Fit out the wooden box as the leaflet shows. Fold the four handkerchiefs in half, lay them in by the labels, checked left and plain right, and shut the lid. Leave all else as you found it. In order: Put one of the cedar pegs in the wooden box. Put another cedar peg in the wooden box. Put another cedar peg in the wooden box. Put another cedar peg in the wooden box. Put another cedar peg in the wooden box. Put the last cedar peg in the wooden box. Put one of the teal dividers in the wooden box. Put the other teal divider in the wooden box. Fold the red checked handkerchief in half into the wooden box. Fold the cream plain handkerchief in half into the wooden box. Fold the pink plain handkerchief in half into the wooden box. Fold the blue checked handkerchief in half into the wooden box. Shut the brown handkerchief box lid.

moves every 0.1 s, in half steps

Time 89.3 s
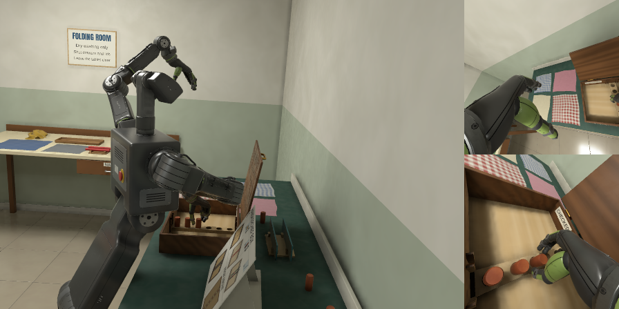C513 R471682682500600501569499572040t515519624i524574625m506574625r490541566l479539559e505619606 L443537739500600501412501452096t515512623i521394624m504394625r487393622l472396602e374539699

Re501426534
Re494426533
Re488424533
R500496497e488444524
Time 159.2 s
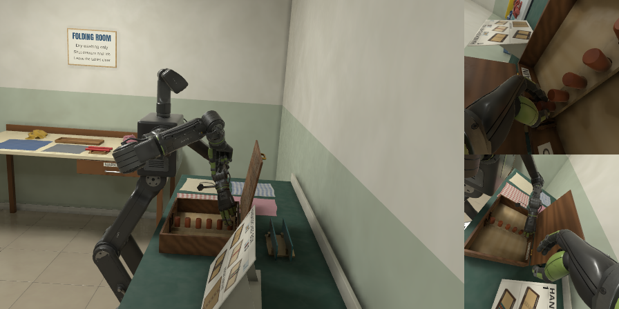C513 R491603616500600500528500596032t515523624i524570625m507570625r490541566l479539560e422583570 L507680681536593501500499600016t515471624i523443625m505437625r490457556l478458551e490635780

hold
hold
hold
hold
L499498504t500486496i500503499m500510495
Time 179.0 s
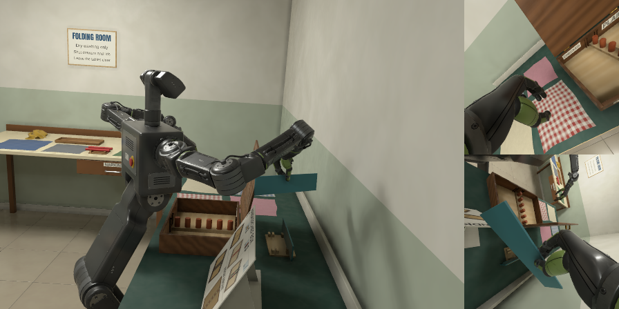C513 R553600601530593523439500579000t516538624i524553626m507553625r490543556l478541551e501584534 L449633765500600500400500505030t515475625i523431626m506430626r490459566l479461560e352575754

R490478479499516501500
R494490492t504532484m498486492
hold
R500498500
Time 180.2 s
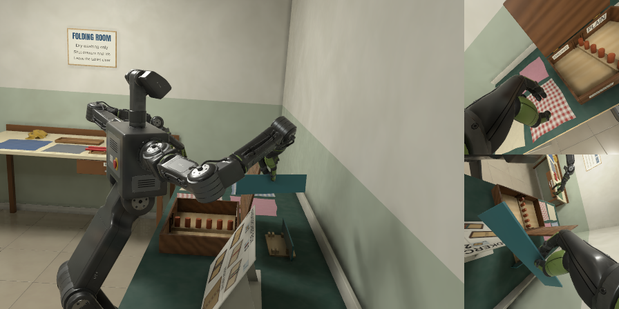C513 R536598585531593521444500583000t516538624i524553626m509553625r490543556l478541551e484585518 L432633751500600500400500504030t515475625i523431626m506430626r490459566l479461560e335574739

B446486503
B451487503
R507500507 B459490502
B470493502
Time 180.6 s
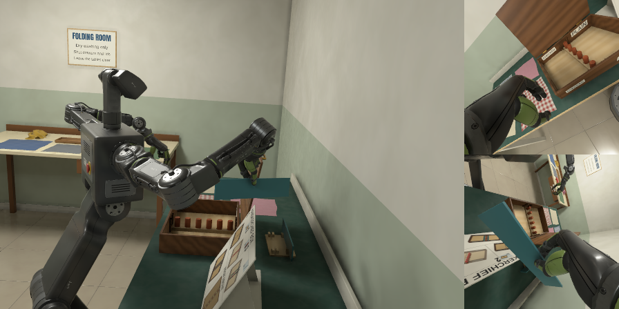C513 R520598570531593521443500582000t516538624i524553626m509553625r490543556l478541551e469585504 L415633735500600500400500503030t515475625i523431626m506430626r490459566l479461560e319575724

B483496501
hold
hold
Ri494481491
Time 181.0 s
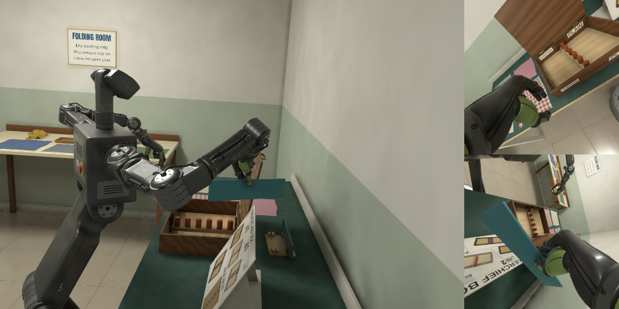C513 R518598568531593521443500582000t516538624i524553626m509553625r490543556l478541551e467584502 L412633733500600500400500503030t515475625i523431626m506430626r490459566l479461560e316575721

hold
hold
Ri493483492m496484491
hold
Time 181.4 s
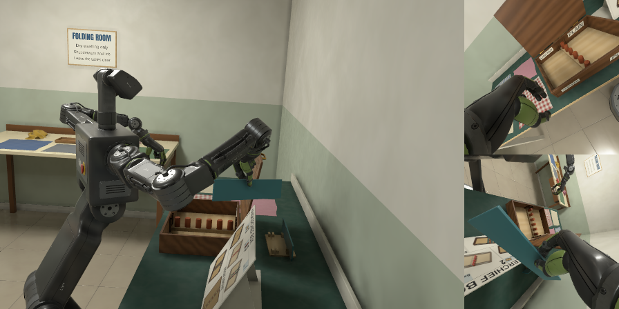C513 R518598568531593521443500582000t516538624i525552626m508554625r490543556l478541551e466585502 L412633733500600500400500503030t515475625i523431626m506430626r490459566l479461560e316575721

hold
Ri497480490m500486492
hold
R490500504500498500500t506538479i496475488m500484490
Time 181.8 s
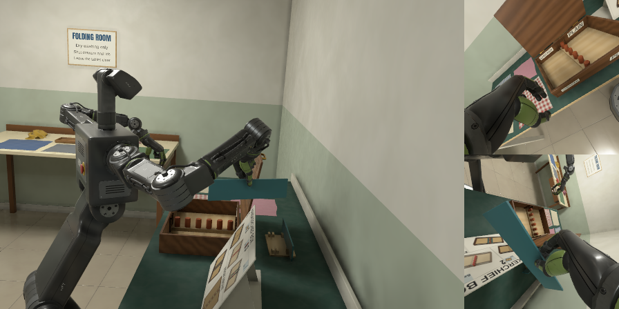C513 R518598568531593521443500582000t516538624i524553626m508553625r490543556l478541551e466585501 L413633733500600500400500503030t515475625i523431626m506430626r490459566l479461560e316575721

R470502516501494499500t506540477m497482489
R451504527503492497500t506540476i493477488m497481488
R432508537501488496500
R425510545501486496500
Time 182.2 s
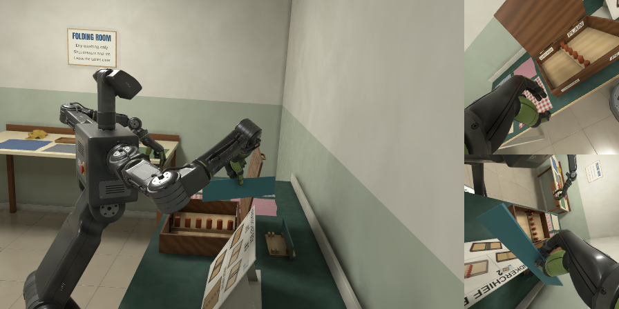C513 R508599574531592524438500579000t515538624i524552626m506553625r490543556l478541551e464586500 L412633733500600500400500503030t515475625i523431626m506430626r490459566l479461560e316575721

R427514552503486497500
R436518557504488499500
R447524563503492500500
R458528568501496499500
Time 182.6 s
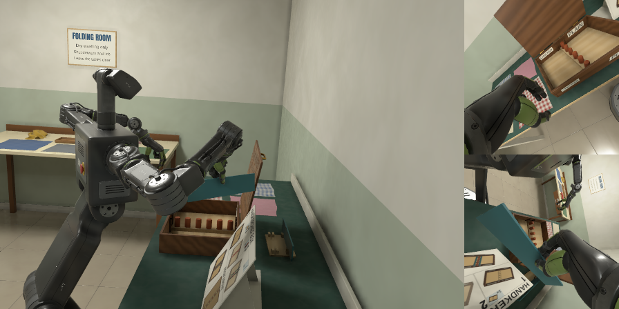C513 R494603586531591528432500573000t515538624i524552626m506553625r490543556l478541551e463587499 L412633733500600500400500503030t515475625i523431626m506430626r490459566l479461560e316575721

R467532574
R472534577
R474536578
R475536579
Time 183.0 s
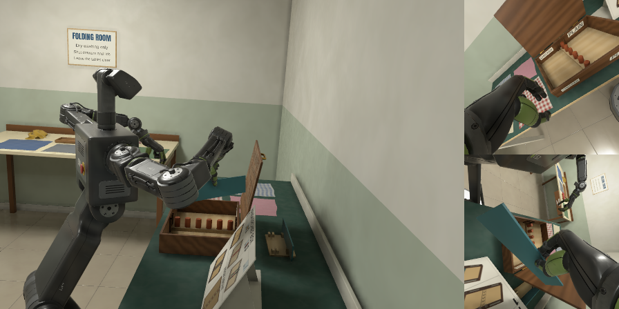C513 R488611602531591528431501573000t515538624i524552626m506553625r490543556l478541551e471584505 L412633733500600500400500503030t515475625i523431626m506430626r490459566l479461560e316575721

R475534579e549474545
R475536579501504501500
R478534579501508499500
R478538579501512499500
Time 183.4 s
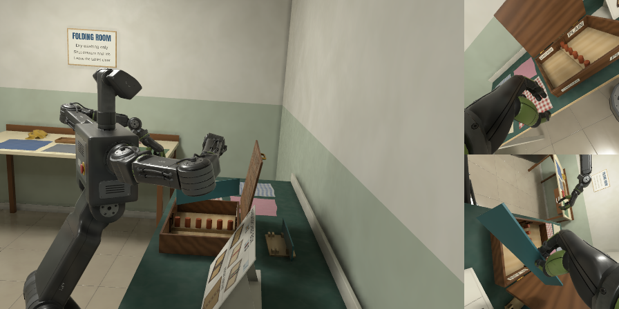C513 R483619620531591527433501575000t515538624i524552626m506553625r490543556l478541551e482579516 L412633733500600500400500503030t515475625i523431626m506430626r490459566l479461560e316575721

R480536581503518500500
R482538581501522501500
R484538582501522499500e548478597
R484538582501524499500e543484604
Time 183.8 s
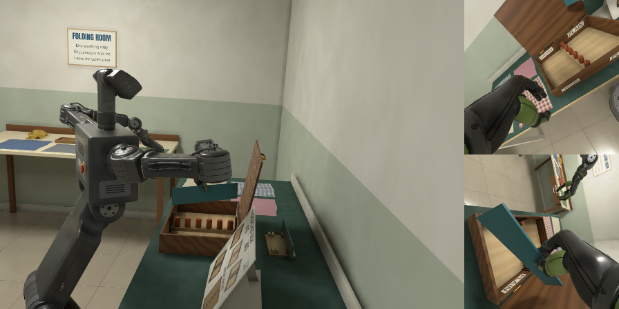C513 R478628637535591522445501583000t515538624i524552626m506553625r490543556l478541551e493575534 L412633734500600500400500503030t515475625i523431626m506430626r490459566l479461560e316575721

R484536582501524499500e538498610
R484536582501524499500e532512613
R485538581503524500500
R488538581504526499500
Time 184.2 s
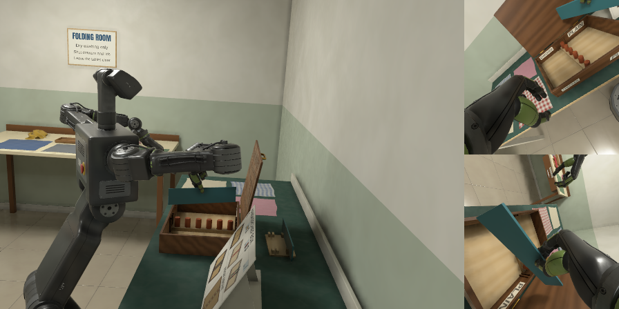C513 R475637655538591516459500591000t515538624i524552626m506553625r490543556l478541551e500577558 L412633734500600500400500503030t515475625i523431626m506430626r490459566l479461560e316575721

R492540579507528496500
R494540578511530494500t505540477
R497542578514532494500
R499544578516534496500
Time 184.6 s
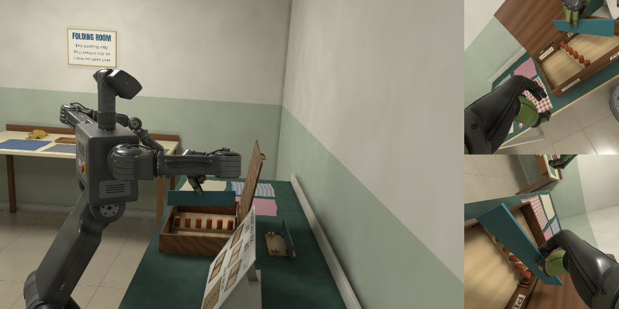C513 R473646672543589513479495598000t515538624i524552626m506553625r490543556l478541551e500589580 L412633734500600500400500503030t515475625i523431626m506430626r490459566l479461560e316575721

R501546579517536494500e475564591
R501540571514532494500
R502528552511524494500
R503516531507516496500
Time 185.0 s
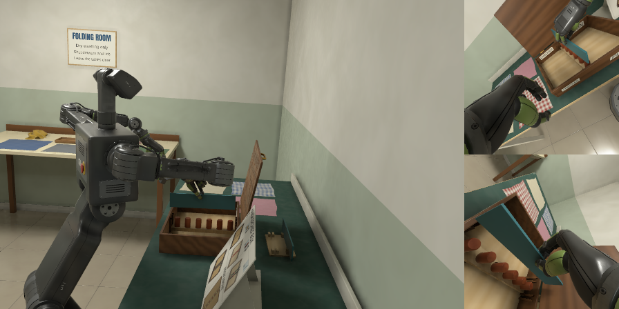C513 R472655687548587512500486599000t515538624i524552626m506553625r490543556l478541551e495600596 L412633734500600500400500503030t515475625i523431626m506430626r490459566l479461560e316575721

R502506510
R500500500
R501498496501500499500
hold
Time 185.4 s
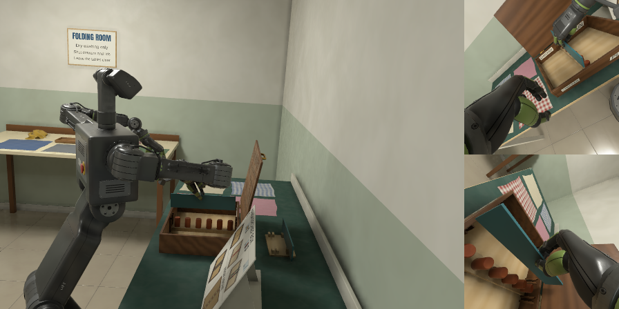C513 R473656689549586511503485599000t515538624i524552626m506553625r490543556l478541551e494602598 L412633734500600500400500503030t515475625i523431626m506430626r490459566l479461560e316575721

hold
R501500499
R504504499
R506508500499498501500
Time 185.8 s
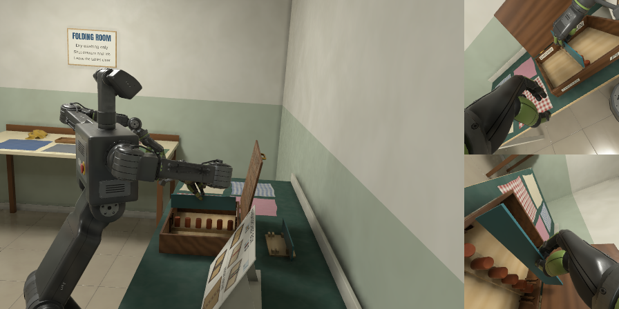C513 R473657689550586511503485599000t515538624i524552626m506553625r490543556l478541551e494602598 L412633734500600500400500503030t515475625i523431626m506430626r490459566l479461560e316575721

R508510500500496503500
R508512500500496503500
R507510499499496501500
R504508499499496501500
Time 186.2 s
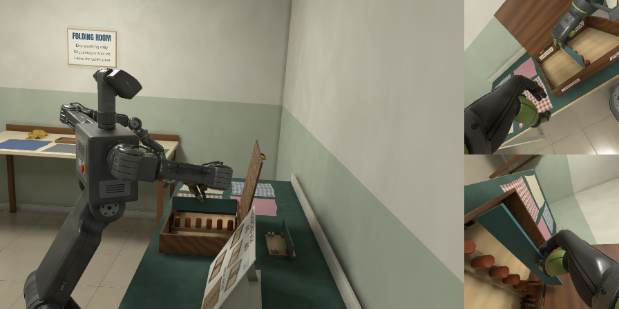C513 R475659690548587512501486599000t515538624i524552626m506553625r490543556l478541551e494603597 L412633734500600500400500503030t515475625i523431626m506430626r490459566l479461560e316575721

R504504499
hold
hold
R497498497
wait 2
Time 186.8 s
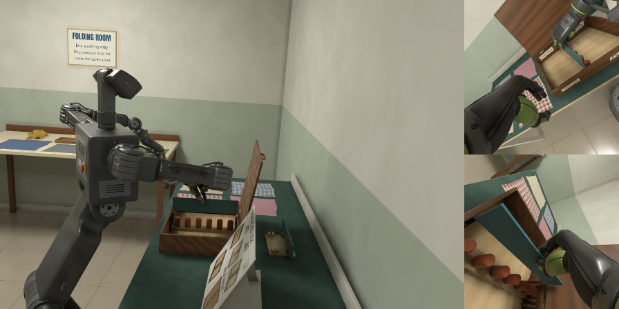C513 R475660690547587512500486599000t515538624i524552626m506553625r490543556l478541551e494604596 L412633734500600500400500503030t515475625i523431626m506430626r490459566l479461560e316575721

hold
R500500497
R500502497
R500504497i493476487
R500506497
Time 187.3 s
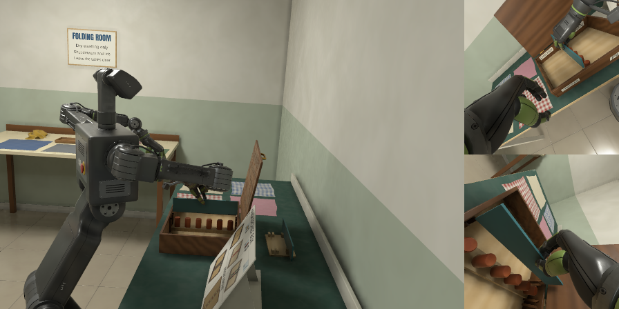C513 R475662690547587512500486599000t515538624i524552626m506553625r490543556l478541551e494604596 L412633734500600500400500503030t515475625i523431626m506430626r490459566l479461560e316575721

R500506497
R500506497
R497506497
R497506497
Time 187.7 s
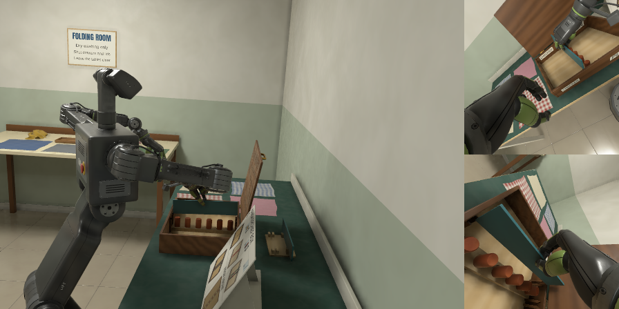C513 R475663690547587512500486599000t514539624i524552626m506553625r490543556l478541551e494606596 L412633734500600500400500503030t515475625i523431626m506430626r490459566l479461560e316575721

R500508497499500501500
R500498497500500500500
R499496496500500500500
R500498497
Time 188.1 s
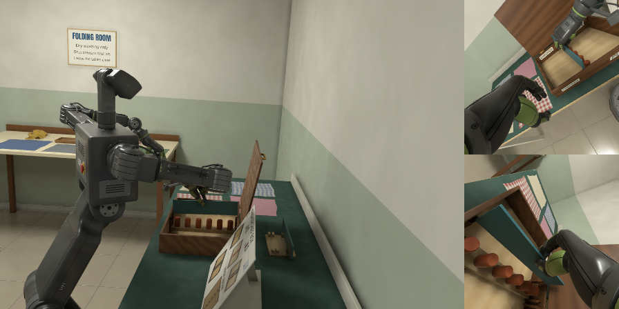C513 R475663690547587512500486599000t514538624i524552626m506553625r490543556l478541551e494606596 L412633734500600500400500503030t515475625i523431626m506430626r490459566l479461560e316575721

hold
hold
hold
hold
R497496494499500501500
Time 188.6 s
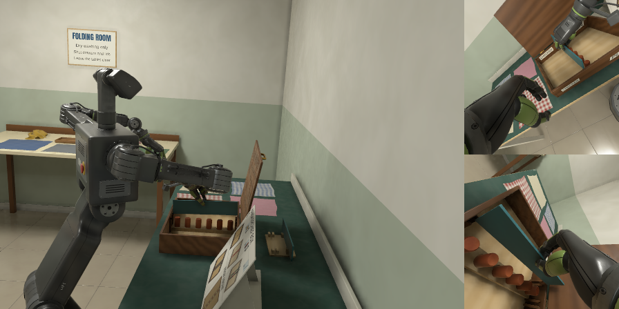C513 R475663690547587512500486599000t514538624i524552626m506553625r490543556l478541551e494606596 L412633734500600500400500503030t515475625i523431626m506430626r490459566l479461560e316575721

R496496493
R497500494500498503500
R499504496500498506500
R501506496
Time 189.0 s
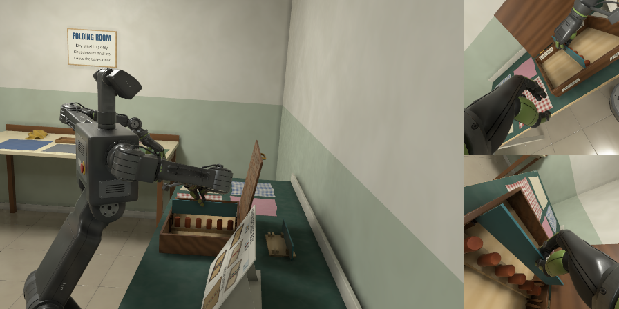C513 R475664689545589512499487599000t514538624i524552626m506553625r490543556l478541551e494606595 L412633734500600500400500503030t515475625i523431626m506430626r490459566l479461560e316575721

R500506497500500503500
R500508497
R500508497
R500506497
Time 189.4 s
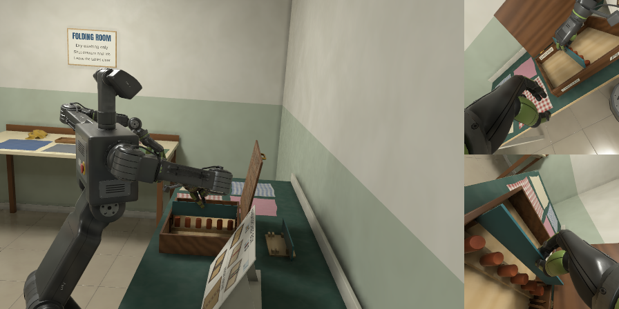C513 R475666689544589512499487599000t514538624i524552626m506553625r490543556l478541551e494607595 L412633734500600500400500503030t515475625i523431626m506430626r490459566l479461560e316575721

R500506497
R499506499
R499506499t507539478
R499506496
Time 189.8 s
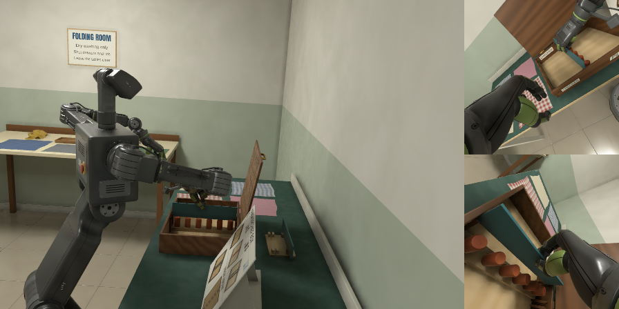C513 R475668689544589512499487599000t515538624i524552626m506553625r490543556l478541551e493608595 L412633734500600500400500503030t515475625i523431626m506430626r490459566l479461560e316575721

R499506496
R500504497
hold
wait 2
R499498499
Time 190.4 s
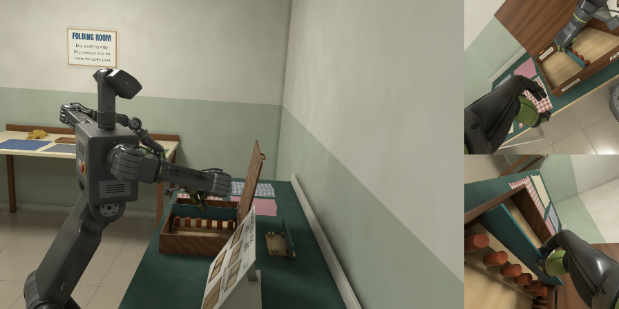C513 R475669689544589512499487599000t515538624i524552626m506553625r490543556l478541551e493609595 L412633734500600500400500503030t515475625i523431626m506430626r490459566l479461560e316575721

R499502499
R499508496
R499510496
R500508497
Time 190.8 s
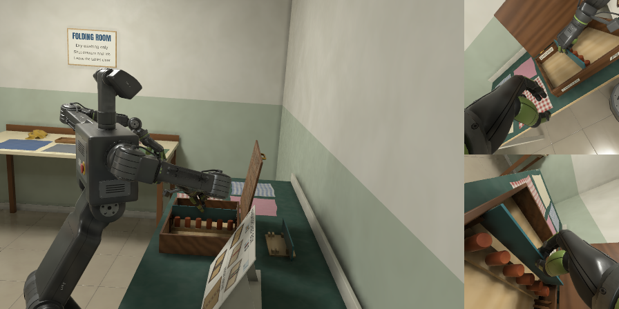C513 R475671689544589512499487599000t515538624i524552626m506553625r490543556l478541551e493610595 L412633734500600500400500503030t515475625i523431626m506430626r490459566l479461560e316575721

R500508497
R500508497
R499508499
R497508497
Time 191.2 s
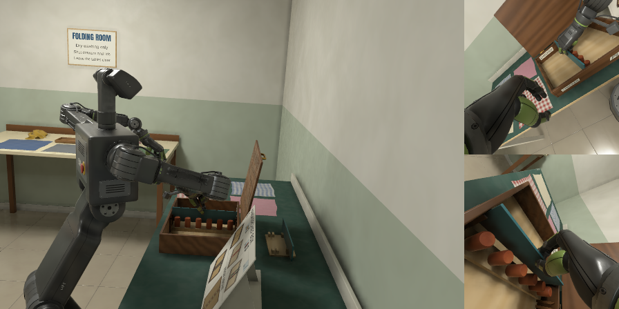C513 R475673689544589512499487599000t515538624i524552626m506553625r490543556l478541551e492612595 L412633734500600500400500503030t515475625i523431626m506430626r490459566l479461560e316575721

R499508496
R500508497
R500508497
R500508497
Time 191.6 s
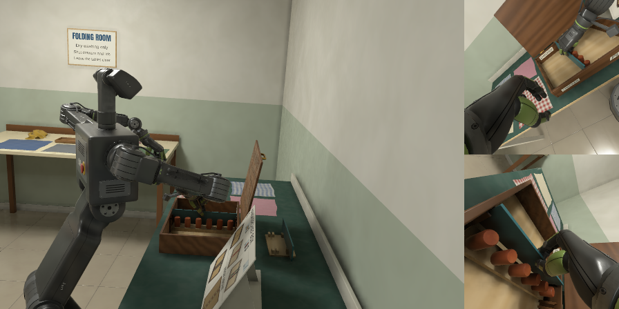C513 R475675689544589512499487599000t515538624i524552626m506553625r490543556l478541551e492614595 L412633734500600500400500503030t515475625i523431626m506430626r490459566l479461560e316575721

R500508497e499500504
R499508499
R497508497
R497508497
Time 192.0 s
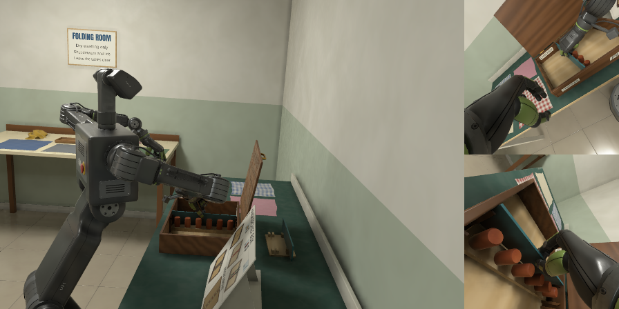C513 R475678689544589512499487599000t515538624i524552626m506553625r490543556l478541551e491614595 L412633734500600500400500503030t515475625i523431626m506430626r490459566l479461560e316575721

R500506497
R500508497
R500508497
R500506497
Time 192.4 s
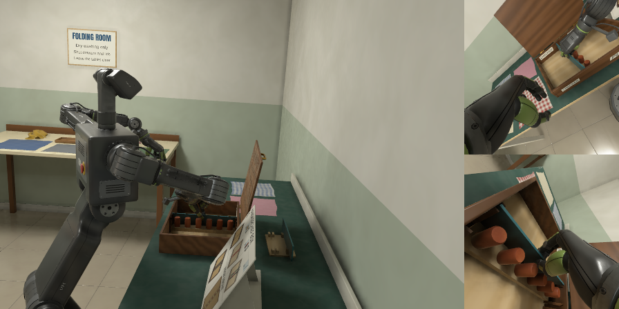C513 R475680689544589512499487599000t515538624i524552626m506553625r490543556l478541551e491616595 L412633734500600500400500503030t515475625i523431626m506430626r490459566l479461560e316575721

hold
hold
hold
R499504499
hold
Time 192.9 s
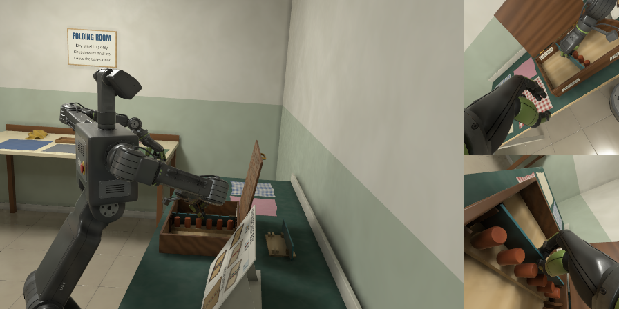C513 R475680689544589512499487599000t514538624i524552626m506553625r490543556l478541551e491616595 L412633734500600500400500503030t515475625i523431626m506430626r490459566l479461560e316575721

R499506496
hold
hold
R499498499500500500500
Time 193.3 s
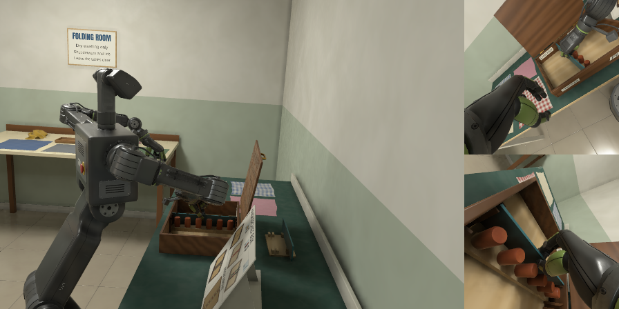C513 R475680689544589512499487599000t514538624i524552626m506553625r490543556l478541551e491616595 L412633734500600500400500503030t515475625i523431626m506430626r490459566l479461560e316575721

hold
hold
R500498497
hold
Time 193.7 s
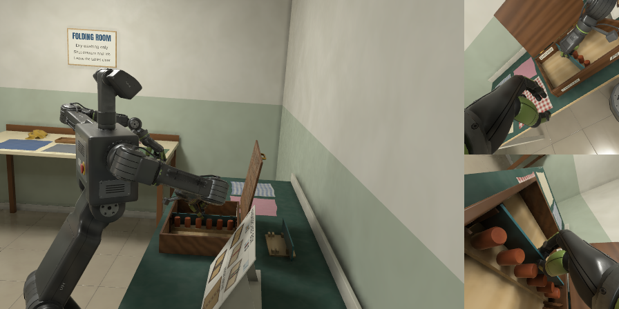C513 R475680689544589512499487599000t515538624i524552626m506553625r490543556l478541551e491616595 L412633734500600500400500503030t515475625i523431626m506430626r490459566l479461560e316575721

hold
R499498499
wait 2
Rt504532484i495480490m499484490
Rt501513496i498492497m500494497
Rt500499500i500501500m500501500
Rt500497500i500503500m500503500
Rt500496499i500505500m499505500
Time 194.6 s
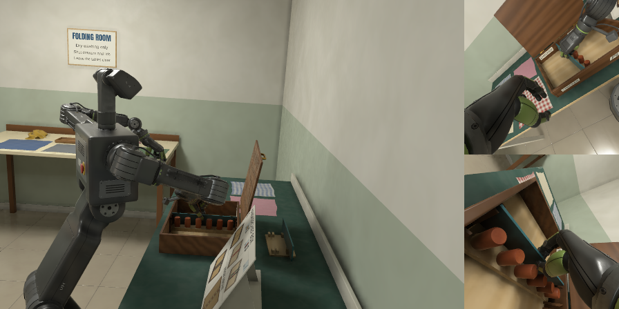C513 R475680689544589512499487599005t514535624i523555626m506556625r490543556l478541551e491616595 L412633734500600500400500503030t515475625i523431626m506430626r490459566l479461560e316575721

Rt501492500i501512500m499509500r500500503l500499503
Rt501492500i500509499m500507500r500498506
Rt501492501i500505499m501504500r500499504l501497504
Rt502494501r500497504l501499505
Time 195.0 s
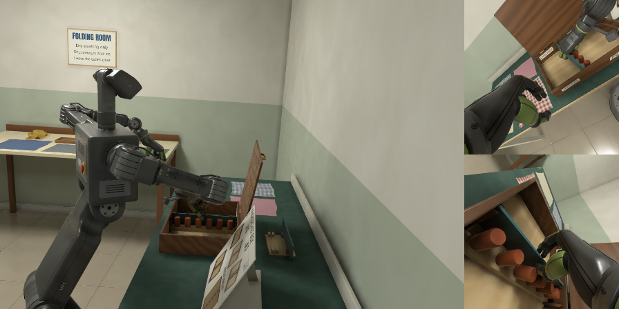C513 R475679690544589512499487599019t513530624i524563625m506563625r490542561l479539555e491616595 L412633734500600500400500503030t515475625i523431626m506430626r490459566l479461560e316575721

R500504494i500499500r500499504
R500508494t503496501r500498503
R500510494r500500502l500500502
Rt504496501r500500502
hold
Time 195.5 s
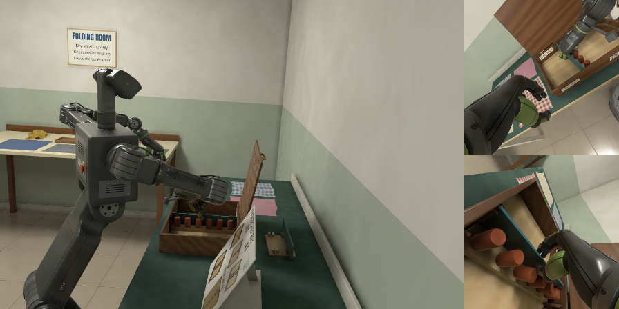C513 R475679690544589512499487599018t513530624i524563625m506563625r490540565l479539559e491616596 L412633734500600500400500503030t515475625i523431626m506430626r490459566l479461560e316575721

Rt505496501
R501506493t506496502
R500488494
R501466493501500501500t506496502
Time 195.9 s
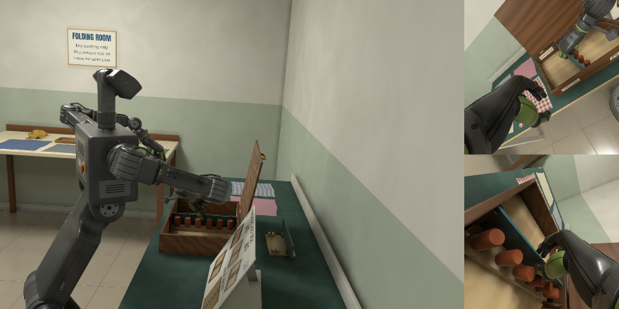C513 R475678689544589512499487599021t517527625i524563625m506563625r490540566l479539560e491615595 L412633734500600500400500503030t515475625i523431626m506430626r490459566l479461560e316575721

R500440486500498500500
R500424475497494500500t498503499e524444484
R500422460494490500500t497505499e527432476
R499426449492488500500t497504499
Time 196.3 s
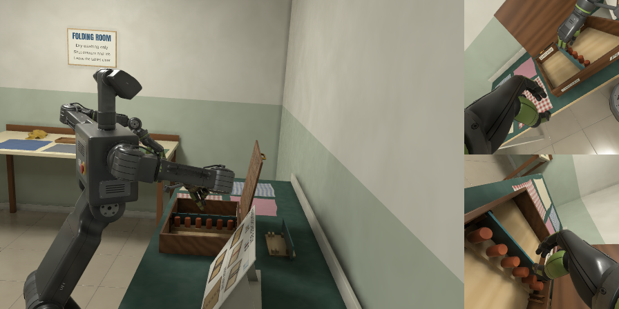C513 R475663683543589511494490599019t516529625i524563625m506563625r490540566l479539560e496605591 L412633734500600500400500503030t515475625i523431626m506430626r490459566l479461560e316575721

R498430442490486502500
R499434438487484502500
R502438432490484502500
R505442429492484500500
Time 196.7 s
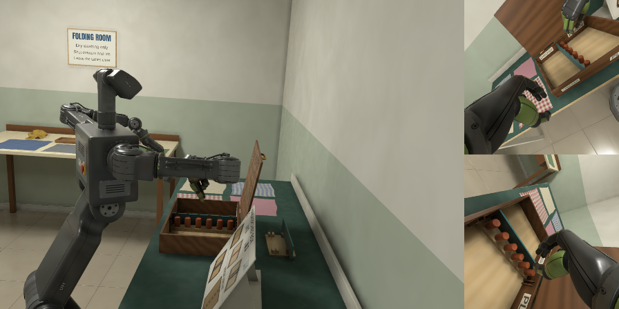C513 R475649670541590510483497598018t516530625i524563625m506563625r490540566l479539560e500592580 L412633734500600500400500503030t515475625i523431626m506430626r490459566l479461560e316575721

R509448425493484501500e508444421
R512454422494484503500e502448412
R515458419497486503500e495456402
R518460416499486501500
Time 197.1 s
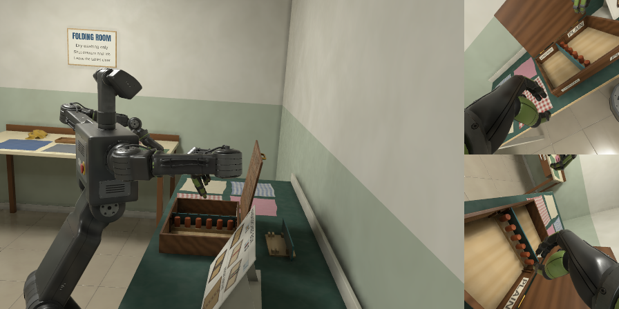C513 R478640653539591512471500596018t516530625i524563625m506563625r490540566l479539560e501581560 L412633734500600500400500503030t515475625i523431626m506430626r490459566l479461560e316575721

R516464415497486503500
R518462416499484504500
R519462418499484504500
R519464418499486501500
